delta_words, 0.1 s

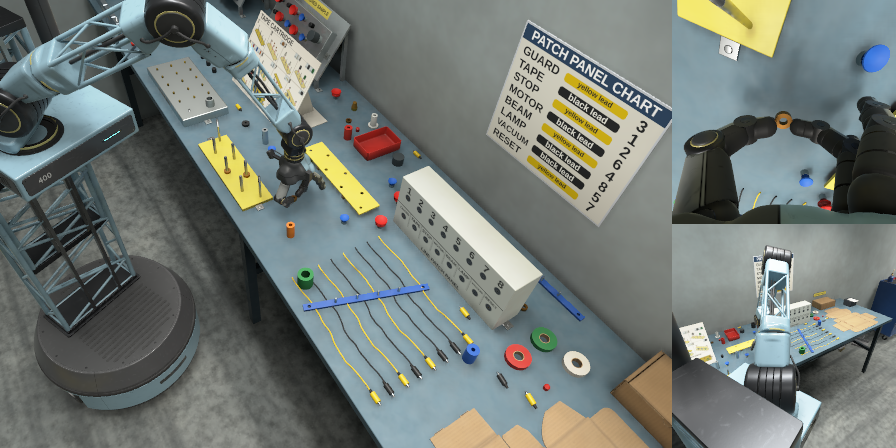R -59 1183 1119, 0 100 0, 62 0 79, 15, tips 0 -21 158, 30 102 173, 0 17 160, -30 102 173. Base. Camera 1228, 5 76 65, 100 -6 0

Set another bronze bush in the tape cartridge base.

R left 15 up 43 away 14 tipaway 0 close 15t500502499i500506496m500497498r500506496 B500500500
